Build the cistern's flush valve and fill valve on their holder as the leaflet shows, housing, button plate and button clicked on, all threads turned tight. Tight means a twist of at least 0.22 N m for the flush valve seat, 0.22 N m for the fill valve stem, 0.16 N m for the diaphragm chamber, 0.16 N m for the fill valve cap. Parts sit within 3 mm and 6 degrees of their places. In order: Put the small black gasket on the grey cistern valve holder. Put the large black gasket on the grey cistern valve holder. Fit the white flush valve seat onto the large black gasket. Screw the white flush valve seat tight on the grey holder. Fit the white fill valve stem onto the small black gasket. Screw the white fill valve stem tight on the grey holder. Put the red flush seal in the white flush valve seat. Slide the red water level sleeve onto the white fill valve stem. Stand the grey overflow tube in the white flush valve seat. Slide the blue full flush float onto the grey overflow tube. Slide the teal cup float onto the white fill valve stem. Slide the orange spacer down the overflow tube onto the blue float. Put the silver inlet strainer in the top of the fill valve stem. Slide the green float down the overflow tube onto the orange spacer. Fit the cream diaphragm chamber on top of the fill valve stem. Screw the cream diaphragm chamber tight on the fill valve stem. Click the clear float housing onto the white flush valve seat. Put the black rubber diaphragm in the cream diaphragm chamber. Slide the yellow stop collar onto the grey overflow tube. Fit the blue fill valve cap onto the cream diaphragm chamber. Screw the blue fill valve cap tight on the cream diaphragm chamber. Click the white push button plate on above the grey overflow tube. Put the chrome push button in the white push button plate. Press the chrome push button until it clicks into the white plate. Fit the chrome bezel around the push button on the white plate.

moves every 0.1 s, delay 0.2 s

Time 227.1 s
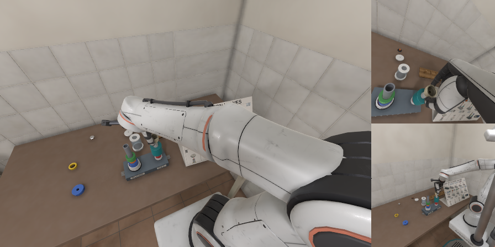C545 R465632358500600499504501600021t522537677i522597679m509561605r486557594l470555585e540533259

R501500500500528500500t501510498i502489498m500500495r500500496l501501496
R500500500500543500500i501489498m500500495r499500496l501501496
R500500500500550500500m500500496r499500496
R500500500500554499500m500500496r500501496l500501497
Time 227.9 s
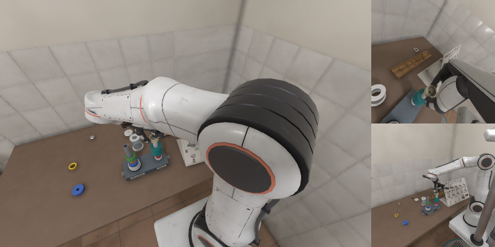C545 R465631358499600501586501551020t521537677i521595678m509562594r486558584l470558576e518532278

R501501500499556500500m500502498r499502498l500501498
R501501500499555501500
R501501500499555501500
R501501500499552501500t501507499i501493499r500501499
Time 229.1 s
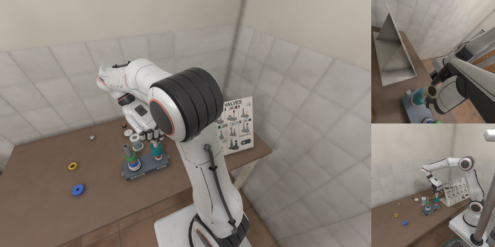C545 R465632358499600500588501452025t520535677i521598679m509564589r486559580l469559572e502538298

R501498500501441499500m500500509r500499504l502497505
R501498500500442500500i500500499m500500503r500500503l501499506
R501498499500443500500m500500503r500500503
R501498499501445501500t500504500i500495500m499500504r500500506l500500504
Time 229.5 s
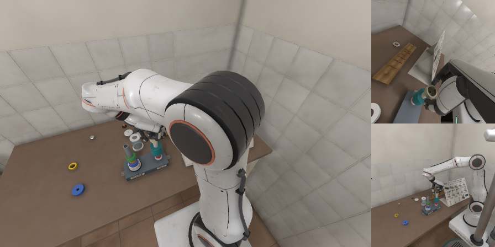C545 R465632358500600499593500536029t521531677i521603679m509561601r486557587l470556578e513533283

R501498499501448501500t500505500i500496500l500500502
R501498499501450501500t500505500i500495500
R501498499501465502500t500504500i500494500
R501498500502484502500t500504500
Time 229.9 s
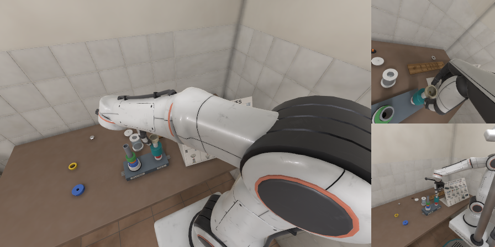C545 R465632358501600498536501593025t521534677i521600678m509561605r486557593l470555584e533532267

Rt500501500i500499500
R501499500t500504499i500496499m500501499r500500499l501500499
Rt500508498i501492498m500500496r500500496l501501496
R501500500500512500500t500510497i501490497m500500495
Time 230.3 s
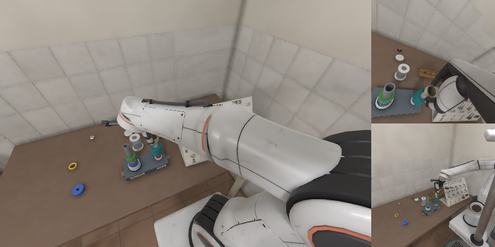C545 R465632358500600500504500600021t522536677i522597679m509561605r486557594l470555584e540533259

R501500500500532500500m500500495r500500496l501501496
R500500500500546500500t501510498i501489498m500500495r500500496l501501497
R500499500500553500500i501490498m500500496r500500496l501501497
R500500500499554499500m500500496r500501496l500501497
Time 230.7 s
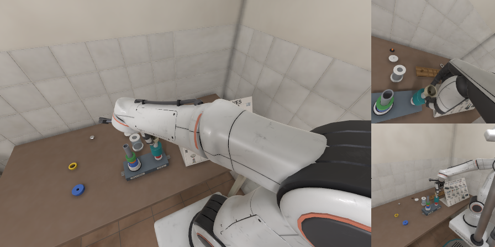C545 R465632358499600500526500597020t522538676i522596678m509562600r486557589l470556580e537532264

R501500501499556499500m500500496r500501496l500500497
R501500501499555499500m500500496r499501496l500501497
R501500500498555500500m500501496r499501496l500501497
R501501500498555500500
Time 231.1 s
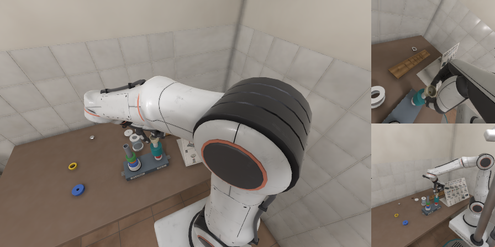C545 R465632358499600501588500548020t521537677i522595678m509562594r486558584l470558576e517532279

R501501500498556500500t501511498m500502498r500502498l500501498
R501500500499556500500
R501501500499556501500
R502501500499548501500t501506499i500494499
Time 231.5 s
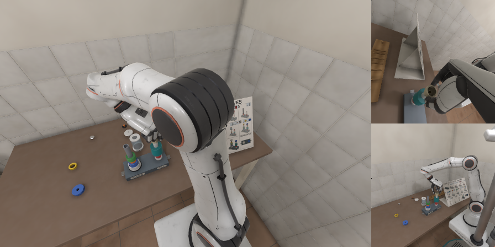C545 R465632358500600501595501467021t521537677i522595678m509563590r486559580l469559573e503537295

R502500500499533501500t500501500i500499500r500499500
R502500499499508501500t500499500i500501500m500499500l500500501
R501500499499476502500t501498500i501501500
R501500499499452501500t501498500i501502500
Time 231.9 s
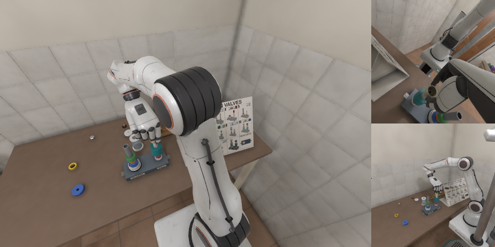C545 R465632358501600501552500415022t521537677i521596678m509564590r486560580l469559572e502540304

R501499499500442500500t500498500i500503500
R501498499500441500500t500496500i500504500m500499505r500499503l501498503
R501498499500441500500i499503500m500499508r500499505l501498504
R501498500501442499500m500500509r500499510l502496505
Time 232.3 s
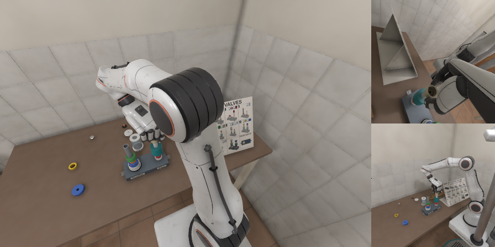C545 R465632358499600500590501456025t521534677i522599678m509563590r486559580l468559573e502538297

R501498500501442499500m500500509l501497505
R500498499500443500500m500500507r500500506l501498504
R501498499500443501500m500499504
R501498499501445501500t500505500i500496500m500500503r500500503l500501504
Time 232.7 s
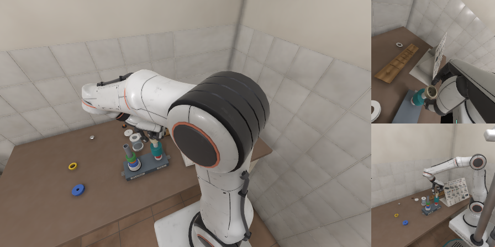C545 R465632358500600499591500541029t521531677i521602678m509562600r486557590l470555579e514532282

R501498499501448501500t500506500i500495500
R501499499501452501500i500495500
R501498499502468501500t500505500i500495500
Rt500499500i500495500
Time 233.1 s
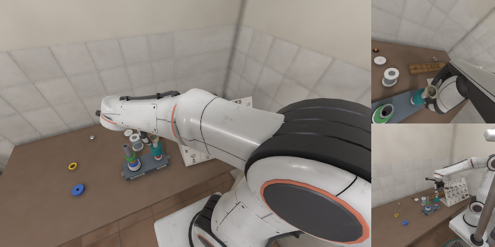C545 R465632358501600498532501595024t521535677i522599678m509562605r486557594l470555584e534532266

Rt500501499i500498499
R501500501500500501500t500505498i501494498m500500498r500500498l500500499
Rt500509498i501491498m500499495r500500496l501500496
Rt500510498i501490498r500500496l501501496
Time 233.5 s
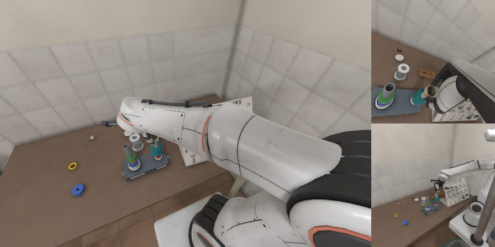C545 R465632358501600500504500600022t522536677i522597679m509562606r486557594l470556584e540533260

R500499500500501500500m500500495r499500496l501501496
R500499499500516500500m500500495r499500496l501501496
R500499499500535500500m500500496r500500496
R500500500500547500500m500500496r500501496l500501497
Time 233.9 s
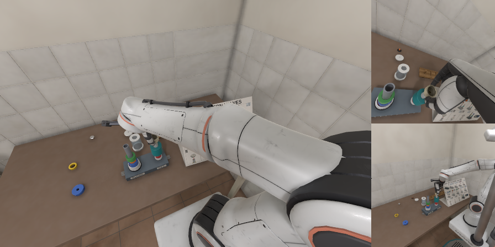C545 R465632358500600500505500600019t522537676i522595678m509561600r486557589l470556580e540533260

R500500500500553500500m500500496r500501496l500501497
R501500500500556499500t502509498m500500496r500501496l500501497
R501500500499556499500m500501496r500501496l500501497
R501500500498555499500
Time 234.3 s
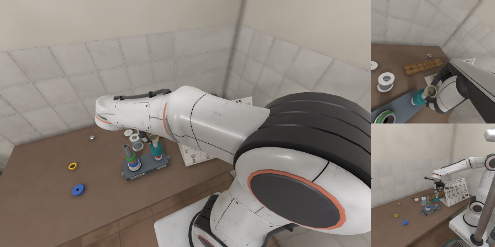C545 R465632358498600501563501577019t521538676i522595678m509561594r486558584l470558576e527531272

R501500500498556499500m500502498r499502498l500501499
R501501500499556500500
R501501500499556500500
R501500500499556500500
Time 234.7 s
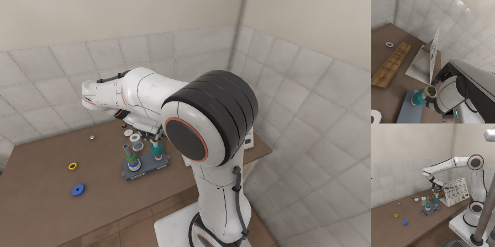C545 R465632358499600501600501505020t521537676i522595678m509563590r486559580l469559573e507534288

R501501500499556501500
R502500500499547501500t501505499i501495499
R502500500499530501500t500499500i500499500
R502500499499502501500i500501500
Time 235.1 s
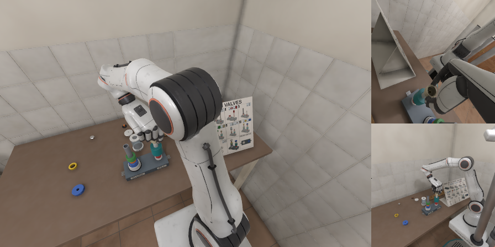C545 R465632358501600502570501429020t521538676i522595678m509564590r486560580l469559573e501540301

R502500499499469501500t501498500i500502500
R501499499500448501500t500498500i500502500
R500499499500442500500t499498500i500503500
R501498499500442499500t500497500i500504500m500499502r500499502l500499502
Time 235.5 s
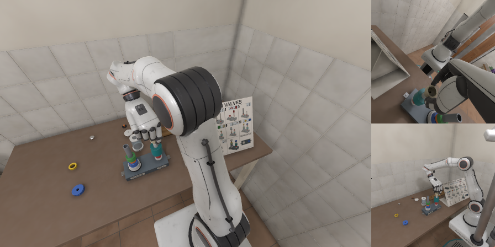C545 R465632358500600500566500425024t522535676i522597678m509564590r486560580l469559573e501540302

R501498499500442499500t500497500m500499508r501496504l500500504
R501498499501442500500m500499508r500498508l501497507
R501498499501441500500m500500509l501499504
R501498499501444500500m499500508r500499505l501497505
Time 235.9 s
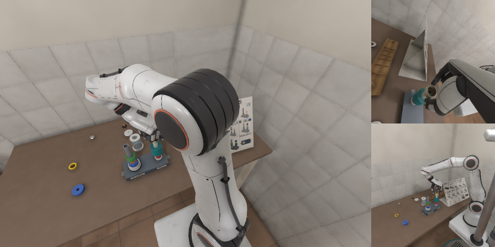C545 R465632358499600499600501502028t521532676i522601678m509562593r486558582l468559575e506535289

R501498500501444500500r500500503l501498504
R501498499501446501500t500504500i499495500m500500504r500500505l501499505
R501499499501448501500m500500502r500501504
R501499499501455501500i500495500
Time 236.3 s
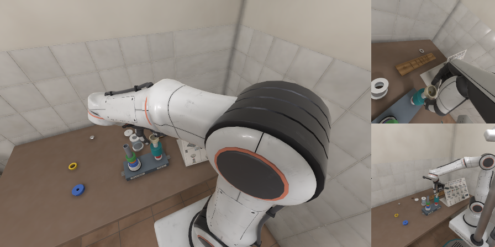C545 R465632358500600499563501577029t521531676i522602678m509562604r486556590l470555582e525531273

R501498500501473501500t500503501i500494500
R501498500501490502500i500498500
Rt500504500i500499499
Rt500503499i500494499l500500499
